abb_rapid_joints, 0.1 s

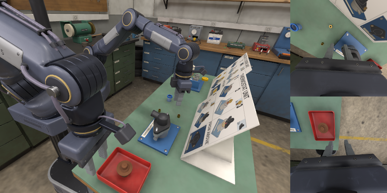R joints 15 23 7 89 -25 68 1, 478 -336 171, 0 0 -100, 0 -100 0, 36. L joints -18 56 -2 54 -18 76 47, 610 71 141, 0 0 -100, 43 -90 0, 30. Torso joints 530. Camera 642 -484 493, -28 80 -54, 93 36 6
T_ROB_R: MoveAbsJ [14.8,22.6,7.3,88.5,-24.6,67.8,0.9], vmax, fine, tool0;
T_ROB_R: g_MoveTo 35.9;
T_ROB_L: MoveAbsJ [-18.0,56.0,-2.2,54.2,-17.9,76.4,47.5], vmax, fine, tool0;
T_ROB_L: g_MoveTo 30.3;
Set_torso [530.1];

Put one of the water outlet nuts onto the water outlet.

T_ROB_R: MoveAbsJ [14.8,22.6,7.3,88.5,-24.6,67.9,0.9], vmax, fine, tool0;
T_ROB_L: MoveAbsJ [-13.8,57.8,-4.8,53.3,-16.2,73.7,58.4], vmax, fine, tool0;
